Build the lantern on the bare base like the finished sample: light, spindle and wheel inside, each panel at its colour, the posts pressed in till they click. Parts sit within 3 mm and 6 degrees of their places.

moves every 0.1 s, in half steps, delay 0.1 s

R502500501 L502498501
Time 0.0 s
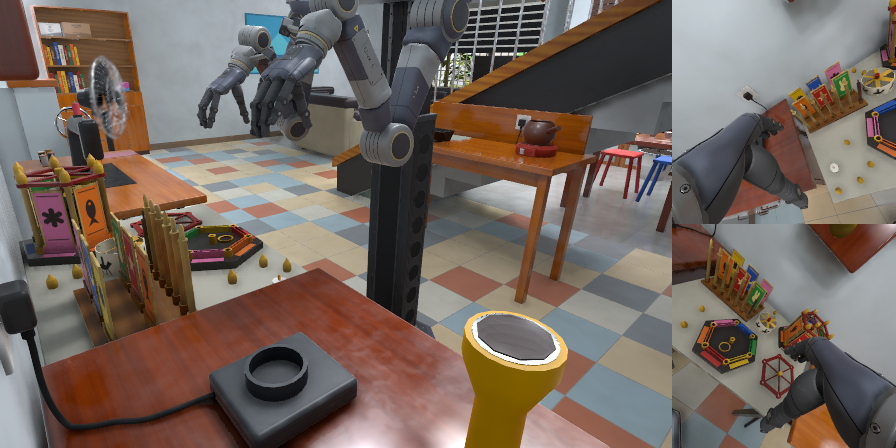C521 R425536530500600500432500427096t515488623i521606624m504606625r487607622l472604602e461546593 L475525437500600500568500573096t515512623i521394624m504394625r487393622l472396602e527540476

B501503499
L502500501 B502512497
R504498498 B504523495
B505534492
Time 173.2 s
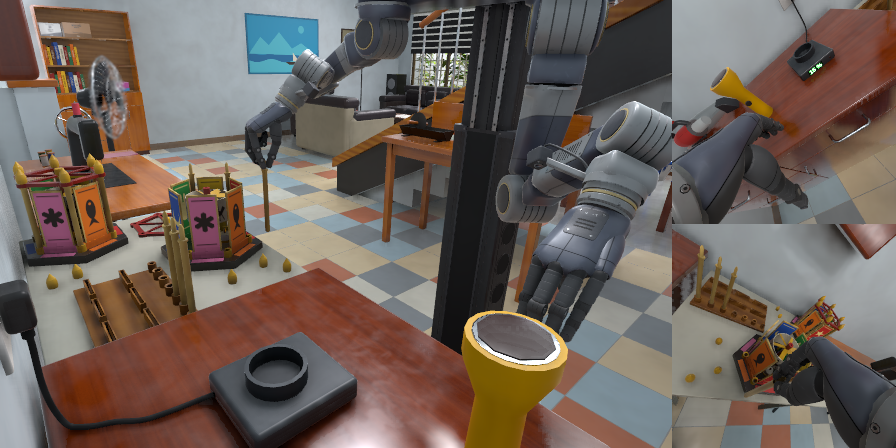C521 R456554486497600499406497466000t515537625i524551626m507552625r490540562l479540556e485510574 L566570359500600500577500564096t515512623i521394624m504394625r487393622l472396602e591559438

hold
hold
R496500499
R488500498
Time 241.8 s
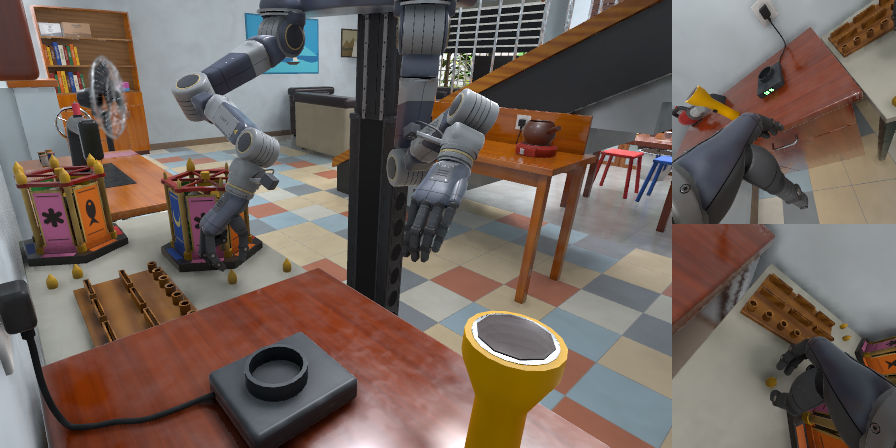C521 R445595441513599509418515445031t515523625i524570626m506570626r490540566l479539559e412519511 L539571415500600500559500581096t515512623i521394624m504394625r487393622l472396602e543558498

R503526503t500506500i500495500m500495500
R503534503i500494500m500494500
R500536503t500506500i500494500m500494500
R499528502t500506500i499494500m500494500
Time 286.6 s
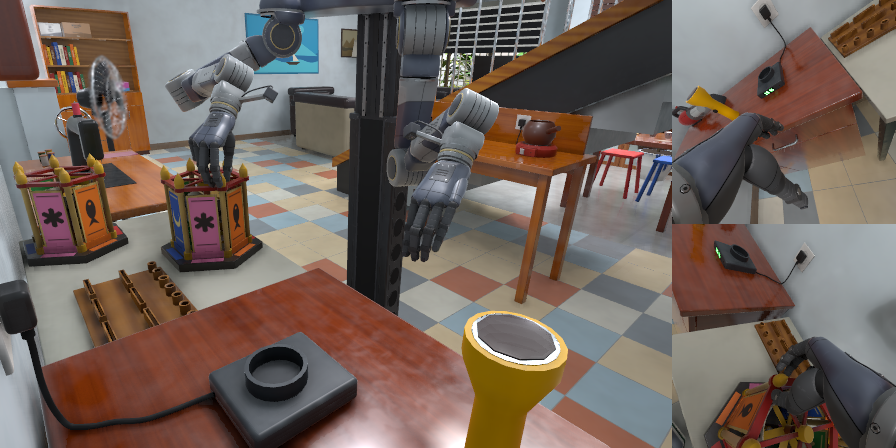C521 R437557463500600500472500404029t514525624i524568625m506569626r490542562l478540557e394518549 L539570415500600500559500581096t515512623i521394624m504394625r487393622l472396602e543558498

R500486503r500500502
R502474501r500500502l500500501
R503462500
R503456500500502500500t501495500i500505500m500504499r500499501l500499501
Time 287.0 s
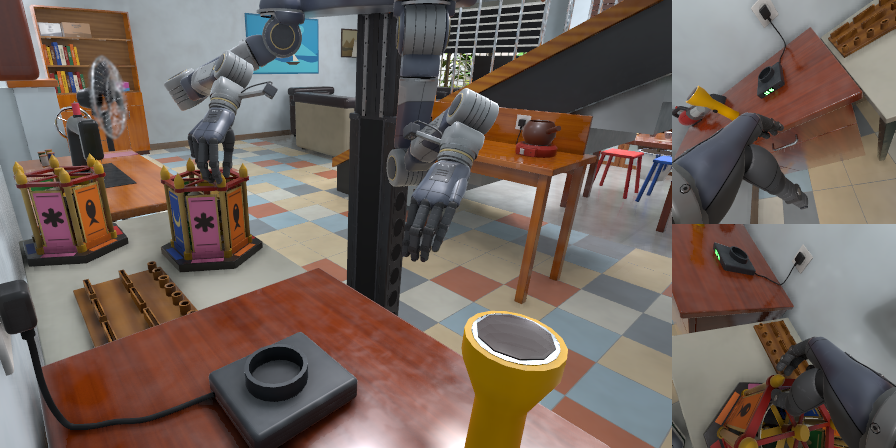C521 R437554463500600500472500404028t514525624i524568625m506569626r490542564l478540558e393517548 L539570415500600500559500581096t515512623i521394624m504394625r487393622l472396602e543558498

R508458494500510500500t501487500i500513500m500513499r500499501
R513464485500518500500t500485500i500516500m500515499e503484447
R522472471502526501500m500511500l501500501e511482422
R531478461502532501500i500505500e522484406
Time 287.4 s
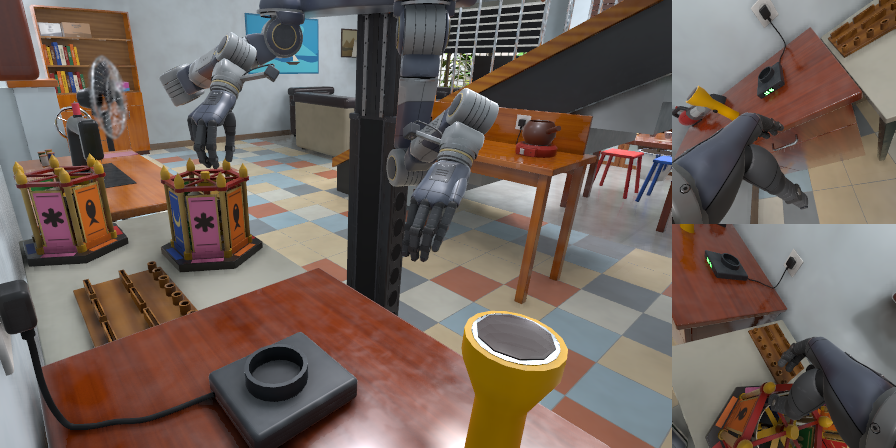C521 R439545461500600500462500407054t515513624i524581625m506582625r490541566l478539559e394512536 L539570415500600500559500581096t515512623i521394624m504394625r487393622l472396602e543558498

R535486456500534500500
R532494456499532502500
R527500462499526502500
R520502470499520502500
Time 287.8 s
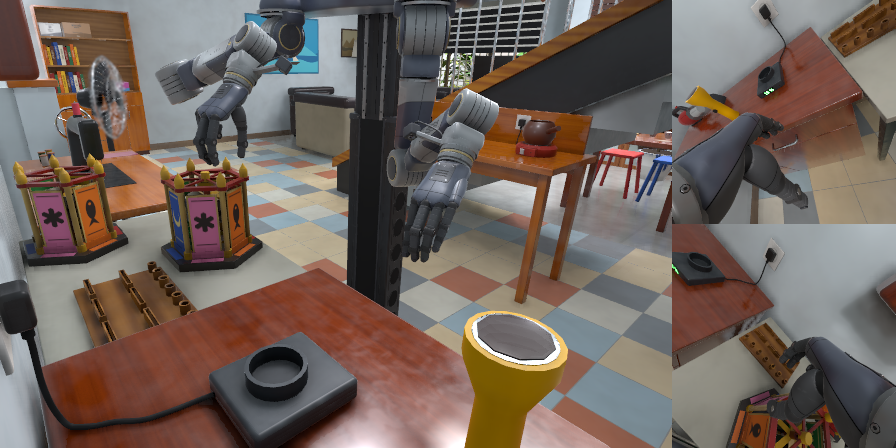C521 R446543451500600500441500419060t515509624i524584625m506584625r490541566l479539560e402511517 L539571415500600500559500581096t515512623i521394624m504394625r487393622l472396602e543558498

R515502479500514500500
R512502486
R505502494
hold
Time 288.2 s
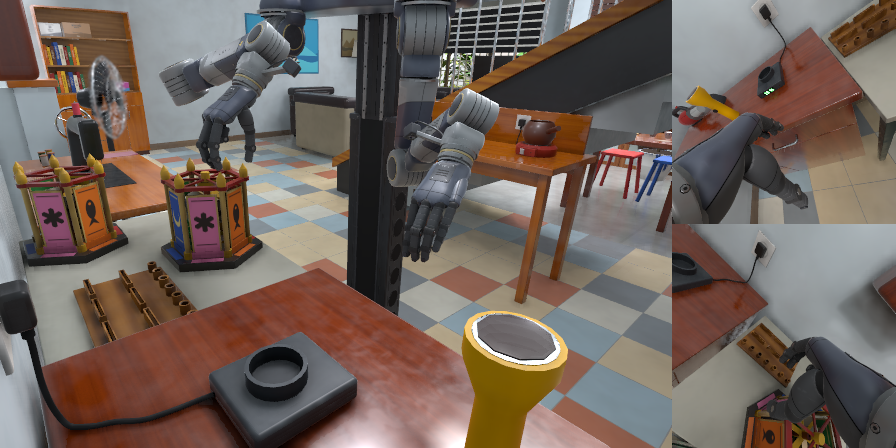C521 R449543446500600501434500425060t515509624i524584625m506584625r490541566l479539560e406511512 L539571415500600500559500581096t515512623i521394624m504394625r487393622l472396602e543558498

hold
hold
hold
hold
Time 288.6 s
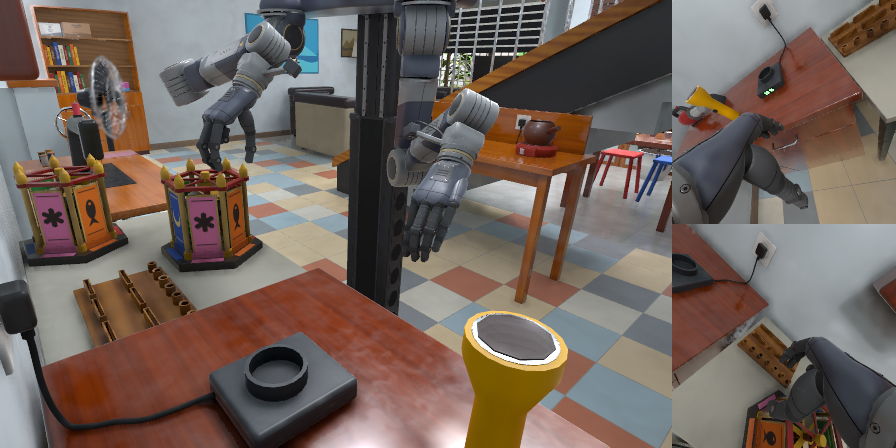C521 R449543446500600500434500425060t515509624i524584625m506584625r490541566l479539560e406511512 L539571415500600500559500581096t515512623i521394624m504394625r487393622l472396602e543558498

hold
hold
hold
hold
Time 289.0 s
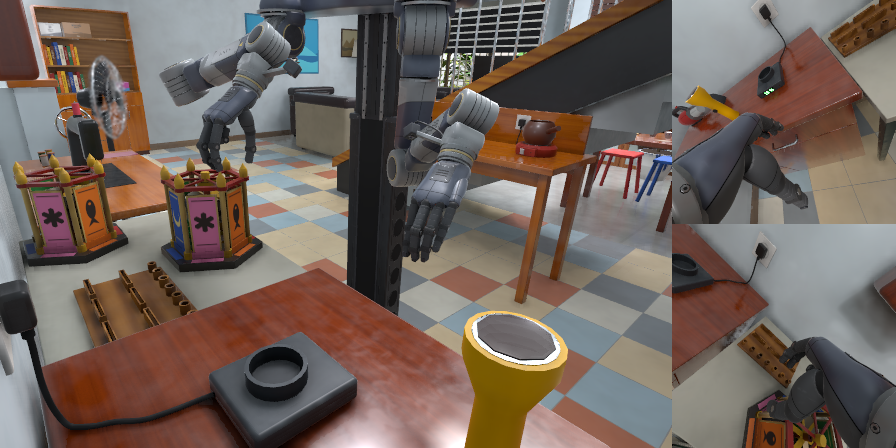C521 R449543446500600500434500424060t515509624i524584625m506584625r490541566l479539560e406511512 L539571415500600500559500581096t515512623i521394624m504394625r487393622l472396602e543558498

done
